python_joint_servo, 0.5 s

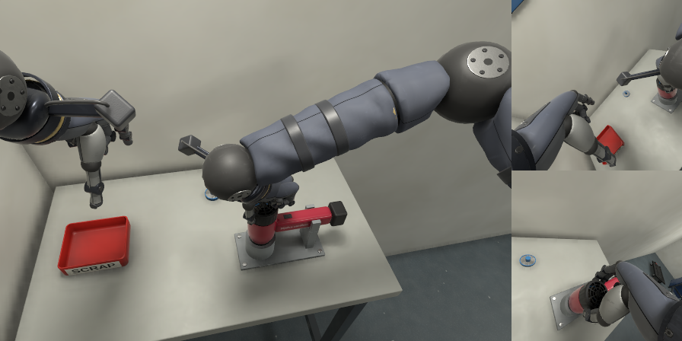R joints 108 6 -115 86 90 -100 146, 542 -66 153, 0 0 -100, 30 -95 0, 51, tips 16 12 125, 24 78 126, 6 78 125, -10 40 65, -21 39 58. L joints 93 39 -67 84 85 -78 7, 620 150 316, 0 0 -100, -78 63 0, 72, tips 15 12 123, 15 -105 124, 6 -43 74, -10 -40 66, -21 -39 60. Torso joints 657. Base. Camera 248 171 658, 55 -40 -73, -56 -83 4
right.servo_j([1.886, 0.108, -2.015, 1.497, 1.572, -1.744, 2.550])
right.gripper.move(0.051)
right.move_thumb(0.016, 0.012, 0.125)
right.move_index(0.024, 0.078, 0.126)
right.move_middle(0.006, 0.078, 0.125)
right.move_ring(-0.010, 0.040, 0.065)
right.move_little(-0.021, 0.039, 0.058)
left.servo_j([1.621, 0.674, -1.163, 1.474, 1.488, -1.368, 0.124])
left.gripper.move(0.072)
left.move_thumb(0.015, 0.012, 0.123)
left.move_index(0.015, -0.105, 0.124)
left.move_middle(0.006, -0.043, 0.074)
left.move_ring(-0.010, -0.040, 0.066)
left.move_little(-0.021, -0.039, 0.060)
torso.move(0.657)
base.move(0.000, 0.000, 0.000)

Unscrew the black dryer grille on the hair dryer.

right.servo_j([1.974, 0.403, -2.067, 1.916, 1.135, -1.219, 1.814])
right.gripper.move(0.035)
right.move_thumb(0.016, 0.044, 0.118)
right.move_index(0.023, 0.061, 0.122)
right.move_middle(0.006, 0.064, 0.122)
right.move_ring(-0.010, 0.040, 0.059)
right.move_little(-0.020, 0.040, 0.054)
left.servo_j([1.622, 0.672, -1.163, 1.473, 1.488, -1.368, 0.124])
left.move_index(0.015, -0.106, 0.124)
